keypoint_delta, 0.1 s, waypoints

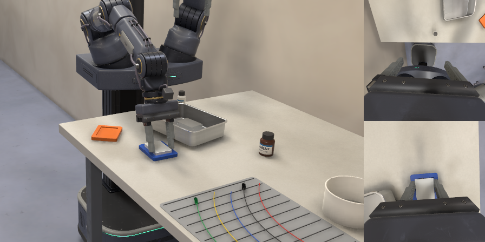R -27 576 1292, 16 95 -27, -86 0 -51, 49. L 48 285 1760, 0 100 0, -87 0 -49, 110. Camera 604, 2 36 93, 100 -5 0

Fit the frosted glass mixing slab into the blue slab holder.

R500500499514501510485500491 L500500500
